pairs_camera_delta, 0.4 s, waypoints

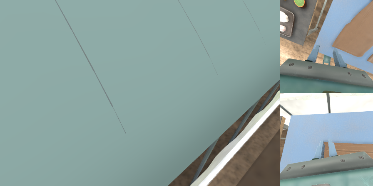R 551 -77 1553, 47 85 24, -60 51 -61, 14. L 479 -446 1840, -2 76 65, -61 51 -61, 46. Base. Camera 1065, 2 -75 -66

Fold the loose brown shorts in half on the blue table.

R: position x=-2 y=+1 z=+0 rotation rx=+0.0 ry=+0.1 rz=-0.1 | L: position x=-1 y=+0 z=-1 rotation rx=-0.6 ry=-0.3 rz=+0.3 | base forward=+4 left=+8 turn_left=+1.3
